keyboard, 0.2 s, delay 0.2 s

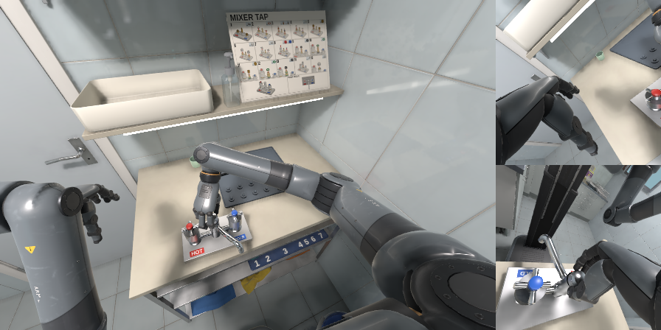R -118 545 325, 0 100 0, -26 0 -97, 34, tips 17 21 124, 26 71 125, 6 72 124, -13 40 67. L -368 409 249, 0 100 0, 26 0 -96, 96, tips 17 13 122, 29 -106 123, 6 -107 125, -18 -107 121. Base. Camera 681, 0 68 73, 100 0 0

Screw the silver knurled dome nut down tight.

R> e13 x5 index 0 -3 0 middle 0 -2 0
